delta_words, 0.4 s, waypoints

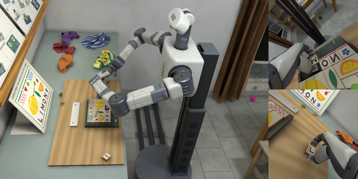R -140 1184 1571, 0 100 0, -100 0 -4, 40, tips 15 21 124, 23 76 125, 6 76 125, -10 40 66, -21 39 59. L -54 1183 1333, -2 100 -1, -100 -2 -7, 33, tips 15 -23 125, 24 -70 125, 6 -70 126, -10 -43 56, -22 -42 51. Base. Camera 2029, 4 61 79, 100 -7 0

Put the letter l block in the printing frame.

R right 1 down 6 tipaway 0 close 23t501520495i499489498m500490497r500500499l500500499 L left 1 up 16 tipnear 1 tipleft 18 open 16t500508500i500492500m500492500r500501504l500501503 B500500500
